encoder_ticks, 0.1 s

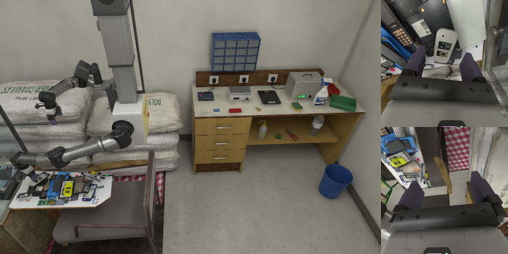R joints 101 21 -86 93 101 -98 73, 518 -41 1068, 0 0 -100, 0 -100 0, 94. L joints 79 14 -98 35 93 -75 -100, 705 207 783, -1 0 -100, 85 -53 -1, 70. Torso joints 261. Base. Camera -300 1356 2156, -5 -75 -66, -100 6 0
3199,2287,1073,3103,3196,935,2877,94,2941,2207,931,2448,3101,1194,906,70,261,0,0,2048

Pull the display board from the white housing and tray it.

3199,2286,1073,3103,3195,936,2877,94,2938,2196,933,2425,3099,1199,883,70,261,0,0,2048
